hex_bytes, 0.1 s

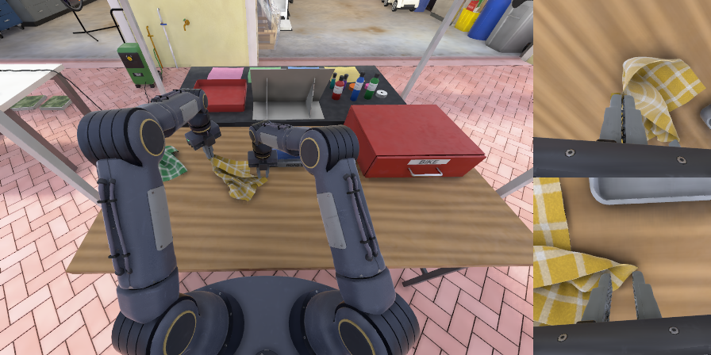R -15 647 527, 0 100 0, 100 0 6, 22. L -219 541 539, 0 100 0, 70 0 71, 2. Base. Head 0 52. Camera 693, 0 78 62, 100 0 0

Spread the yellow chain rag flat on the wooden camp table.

7FE805864800800800CC7800800800800800800FFF800800800800800
